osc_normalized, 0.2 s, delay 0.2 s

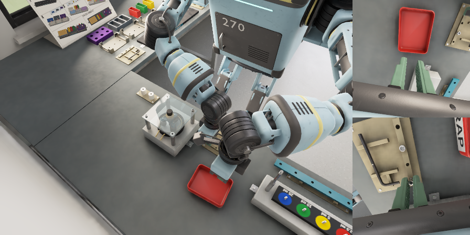R 455 87 35, 0 0 -100, 100 -2 0, 9. L 596 209 171, 0 0 -100, -100 2 0, 18. Base. Camera 872 272 781, -46 -38 -80, -60 80 -3

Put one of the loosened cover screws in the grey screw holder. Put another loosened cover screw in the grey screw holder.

[0.000, -0.002, -0.004, 0.000, 0.000, 0.000, 1.00, 0.000, 0.000, 0.000, 0.000, 0.000, 0.000, 0.67, 0.000, 0.000, 0.000]
